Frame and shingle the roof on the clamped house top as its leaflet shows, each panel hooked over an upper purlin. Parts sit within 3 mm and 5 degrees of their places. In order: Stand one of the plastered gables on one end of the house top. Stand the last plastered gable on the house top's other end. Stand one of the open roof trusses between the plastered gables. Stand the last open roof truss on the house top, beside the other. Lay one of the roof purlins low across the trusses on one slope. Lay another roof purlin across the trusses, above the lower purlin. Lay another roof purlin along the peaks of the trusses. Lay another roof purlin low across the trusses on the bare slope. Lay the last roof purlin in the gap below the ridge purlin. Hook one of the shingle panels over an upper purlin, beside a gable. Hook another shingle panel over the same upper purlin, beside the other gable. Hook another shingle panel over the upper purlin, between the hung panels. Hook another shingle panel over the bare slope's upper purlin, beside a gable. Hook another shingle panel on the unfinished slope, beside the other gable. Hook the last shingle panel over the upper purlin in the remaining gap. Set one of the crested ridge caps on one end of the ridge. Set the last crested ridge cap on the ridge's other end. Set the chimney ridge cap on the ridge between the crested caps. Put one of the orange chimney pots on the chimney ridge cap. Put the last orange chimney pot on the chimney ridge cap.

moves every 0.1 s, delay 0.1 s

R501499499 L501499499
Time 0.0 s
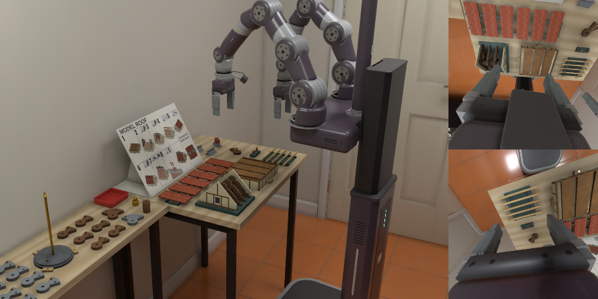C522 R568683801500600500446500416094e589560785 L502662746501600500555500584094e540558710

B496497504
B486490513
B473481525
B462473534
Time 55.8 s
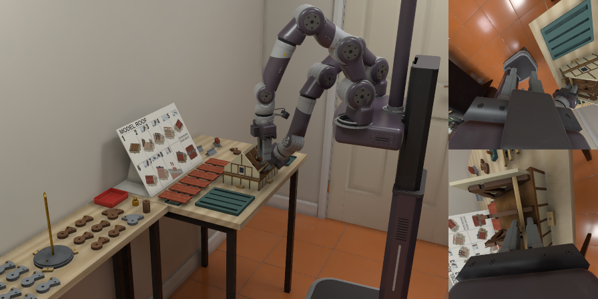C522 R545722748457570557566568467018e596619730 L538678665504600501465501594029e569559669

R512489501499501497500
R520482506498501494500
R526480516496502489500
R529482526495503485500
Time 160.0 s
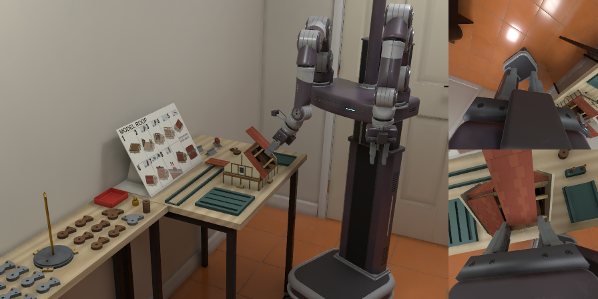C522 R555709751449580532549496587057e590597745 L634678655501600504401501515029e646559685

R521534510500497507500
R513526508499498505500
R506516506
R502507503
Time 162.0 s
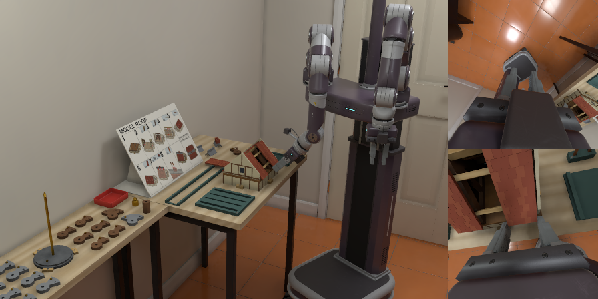C522 R560726757441575530545499589057e594614743 L634678655501600504401501515029e646559685

R499501503
R500501502499500499500
R500502502
R500501501499500499500
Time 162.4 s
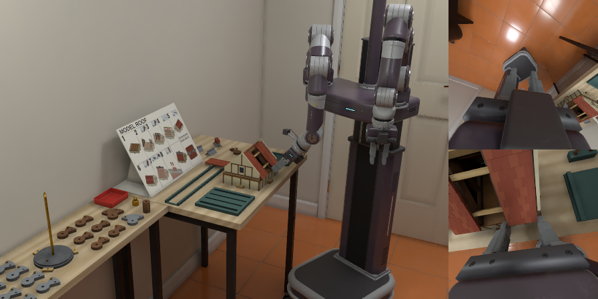C522 R560727758442575530545500589057e594615744 L634678655501600504401501515029e646559685

hold
hold
R501500501500500499510
R501500501500500499509
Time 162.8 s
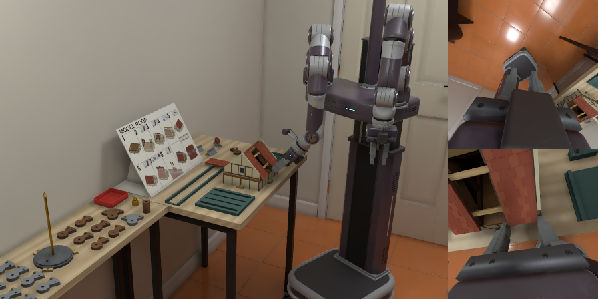C522 R560727758442576530545500589058e594615744 L634678655501600504401501515029e646559685

R500500501
hold
R500499501
R503495500
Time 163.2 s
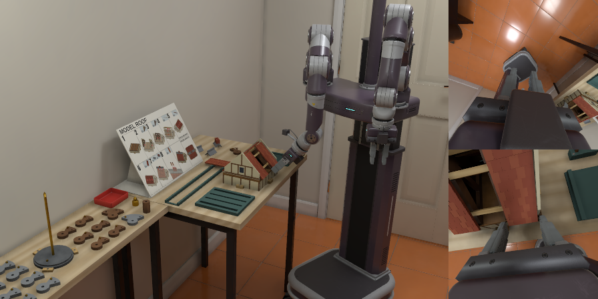C522 R560728758442576530545499589066e594615744 L634678655501600504401501515029e646559685

R507488497500500499500
R505476496500501495500
R498464497501503490500
R487458502501504485500
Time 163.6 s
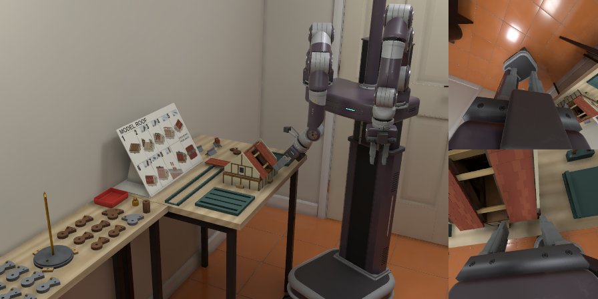C522 R561721756446579530545497589066e592603744 L634678655501600504401501515029e646559685

R477457507501505483500
R469461512500504483500
R465465515498504484500
R464472516496503485500
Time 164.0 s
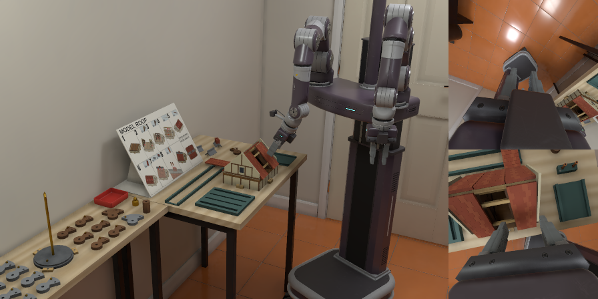C522 R552704759468589532548486587066e574583754 L634678655501600504401501516029e646559685

R465479518495503487500
R465487519495502489500
R465494519494501490500
R466503520493501491500
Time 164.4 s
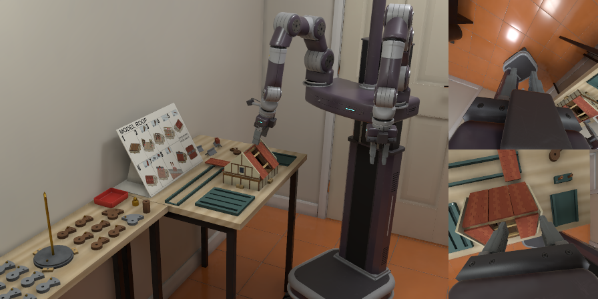C522 R537697765487596526548483586066e558575765 L634678655501600504401501515029e646559685

R466512521493501492500
R466521521493500493500
R467528521492500493500
R468534521491500494500
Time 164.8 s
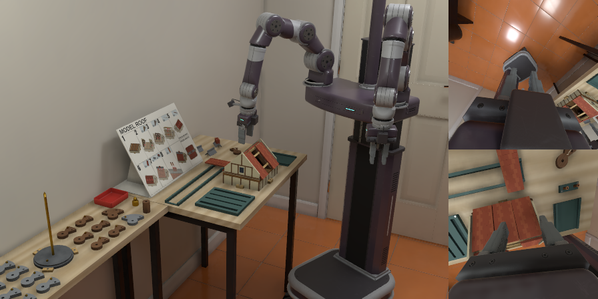C522 R523703773500599516547486587066e542582776 L634678655501600504401501515029e646559685

R469539521490500495500
R472540519491499496500
R476540517491499498500
R482533513492500499500
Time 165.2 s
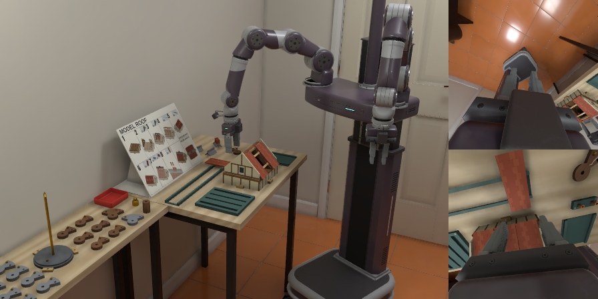C522 R510719781508600503545494589066e530599787 L634678656501600504401501515029e646559685

R489525509494500500500
R495513504497500500500
R499505501
hold
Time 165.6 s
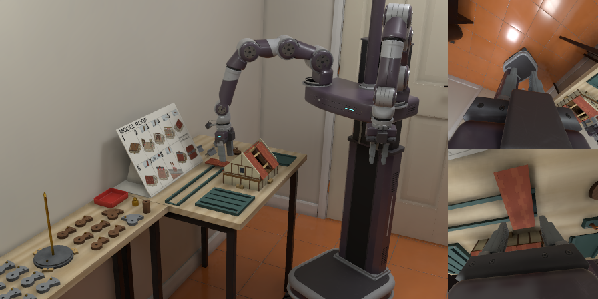C522 R506728784510599495546499589066e528607792 L634677656501600504401501515029e646559685

hold
R500506499
R499514498500499500500
R500514499
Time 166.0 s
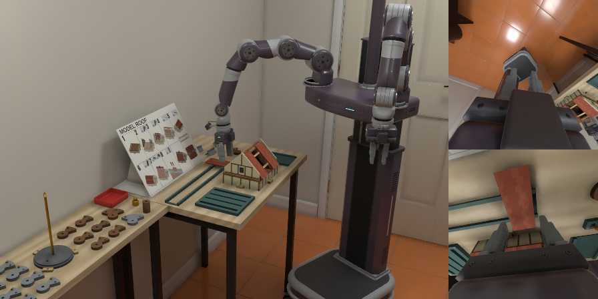C522 R505730784510599496545500589066e527611791 L634678656501600504401501515029e646559685

R500509500
R501505500
R501504500
hold
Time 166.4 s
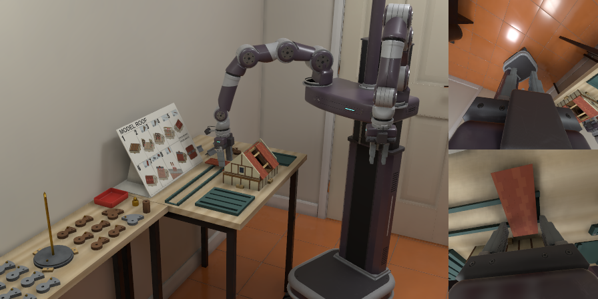C522 R505735783510599496545499589066e527614791 L634678656501600504401501515029e646559685

hold
hold
R501499501500500500460
R501499501500500500460
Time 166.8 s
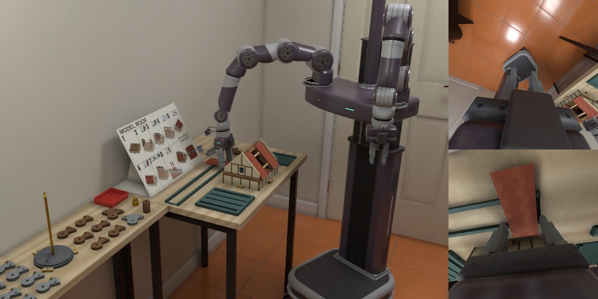C522 R505735783510599496545499589061e527614791 L634678656502600504401501515029e646559685

R501499500500500500490
R501499500500500500490
R501497500500500500490
R501495501
R500486500
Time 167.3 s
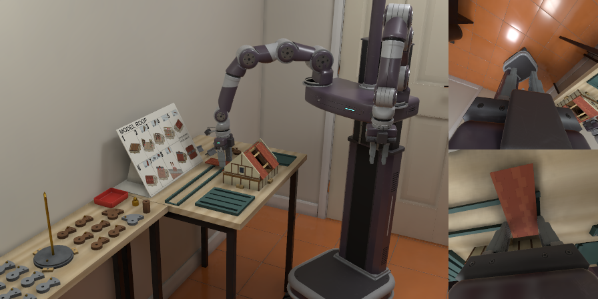C522 R505735784510599496545499589057e527613791 L634678656502600504401501515029e646559685

R500473499501501501500
R501460496504501503500
R505452492507500505500
R512449486508500506500
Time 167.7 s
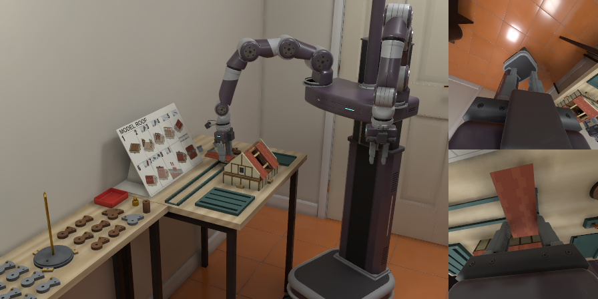C522 R505723783506600499546498589057e530598788 L634678656502600504401501515029e646559685

R519451481508500506500
R525456477508500506500
R530461474508500506500
R533468473508500506500
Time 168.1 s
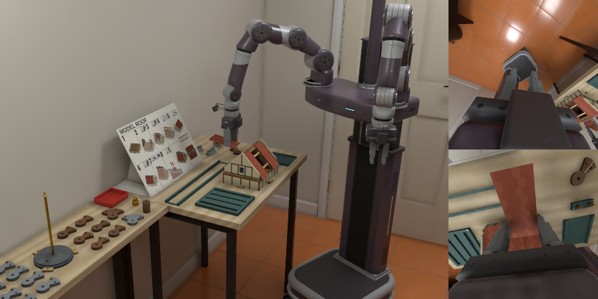C522 R513703774496599510546493588057e542580777 L634678655502600504401501515029e646559685

R536475472508500507500
R537484472507500508500
R537492472507499509500
R537501473507499511500
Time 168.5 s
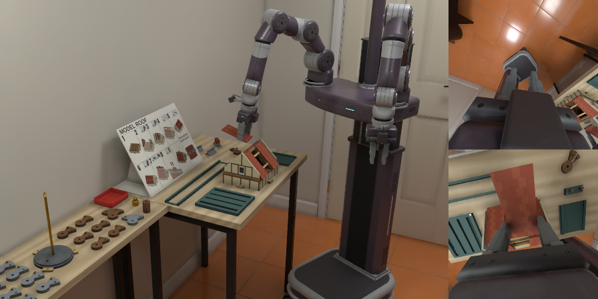C522 R527694763485597521547489587057e558573764 L634678655502600504401501515029e646559685

R537509473507499513500
R536518475505498515500
R534525477504497516500
R529531481503497517500
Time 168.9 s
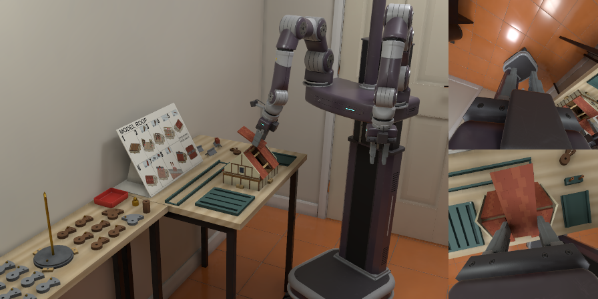C522 R542699752465589529548490587057e575583750 L634678655502600504401501515029e646559685

R523535485501497517500
R515533491500498514500
R508527496499498509500
R503517499499498505500
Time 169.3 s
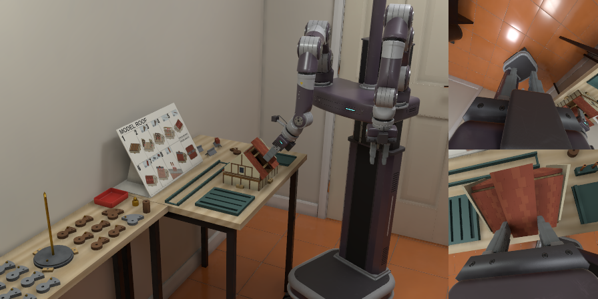C522 R551712746445578530546498589057e586601741 L634678655501600504401501515029e646559685

R501507501
hold
hold
hold
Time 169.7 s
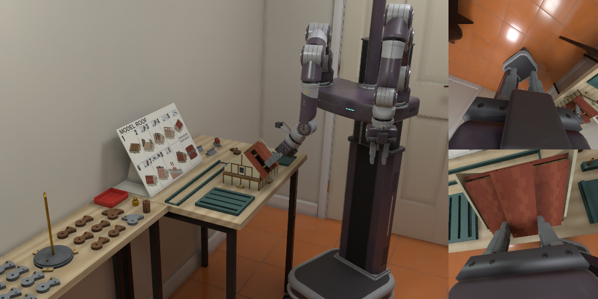C522 R551716746443577529545500589057e587603740 L634678655501600504401501515029e646559685

R500500501
hold
R499502502498499500500
R498503503497498500500
R497504502497497501500
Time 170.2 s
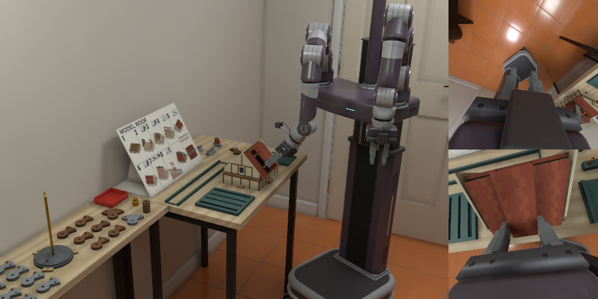C522 R551716746443577527544501590057e587604741 L634678655501600504401501515029e646559685

R497504502496497501500
R497503502497498500500
R497503503498499498500
R497503503498500497500
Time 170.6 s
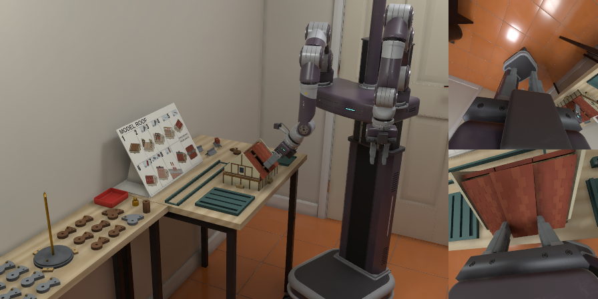C522 R550718746442578522541505591057e586604743 L634678655501600504401501515029e646559685

R498502502498500497500
R499500502
R500500503500500499500
R500500503501501499500
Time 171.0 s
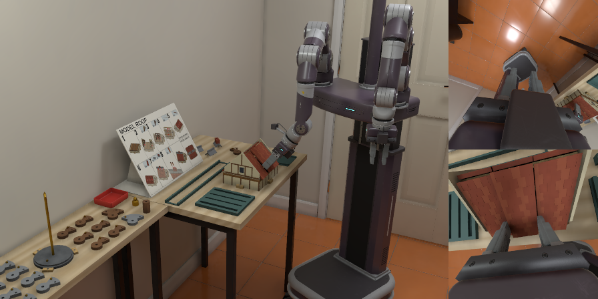C522 R549719747444580521541505591057e584604744 L634678655501600504401501515029e646559685

R500501502502502499500
R500501501502502498500
R500501501501502498500
hold
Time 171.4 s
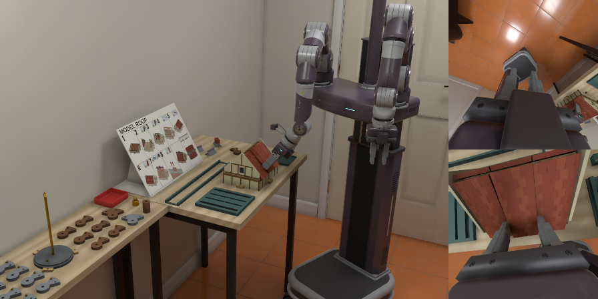C522 R549720747447581524544502590057e583604743 L634678655501600504401501515029e646559685

R500500501500500499500
hold
hold
hold
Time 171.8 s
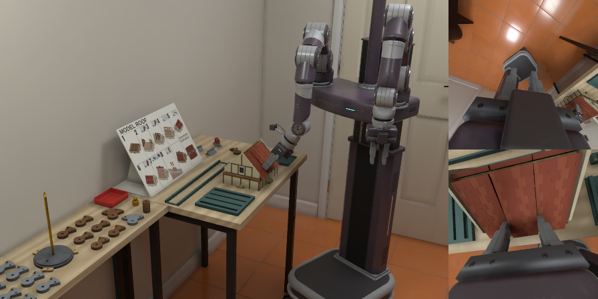C522 R549720747448582525544501590057e582604743 L634678655501600504401501515029e646559685

hold
R500500502
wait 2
R499500501500501500510
R499500501500501500509
R500500502499500500500
hold
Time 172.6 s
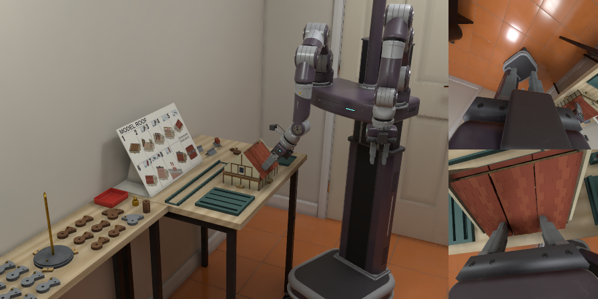C522 R548720747448581525545501589066e582604743 L634678655501600504401501515029e646559685

hold
R502494500500501500500
R505487500499503500500
R498474503497508499500
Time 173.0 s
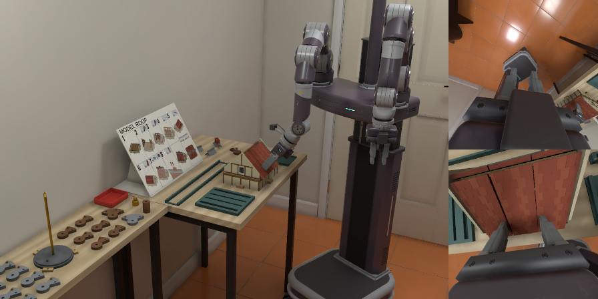C522 R549718747448582525545502589066e583602743 L634678655501600504401501515029e646559685

R487463510496514499500
R474458518494521498500
R464460525493525498500
R457469531493528497500
